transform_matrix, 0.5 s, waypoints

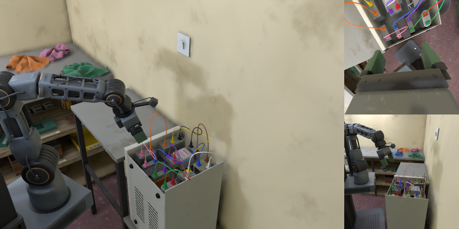R 314 -246 257, 35 -16 -92, -57 -82 -7, 87. Camera -425 -899 968, 69 47 -55, 57 -82 1
matrix: 0.740 -0.573 0.351 0.314 -0.554 -0.816 -0.164 -0.246 0.381 -0.073 -0.922 0.257; gripper: 0.087

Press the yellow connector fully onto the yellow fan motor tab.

matrix: 0.831 -0.344 0.437 0.288 -0.308 -0.939 -0.153 -0.267 0.463 -0.008 -0.886 0.259; gripper: 0.094
